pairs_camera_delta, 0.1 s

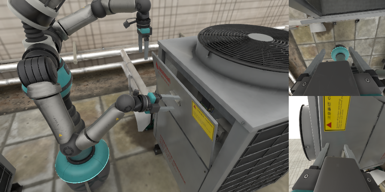R 129 32 723, 87 2 49, -31 80 52, 50. L -6 -225 878, -1 78 63, 33 60 -73, 80. Camera 1422, 1 -78 -63

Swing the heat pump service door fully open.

R: position x=+7 y=+3 z=-48 rotation rx=-2.7 ry=-4.9 rz=+6.0 | L: position x=+0 y=+0 z=+0
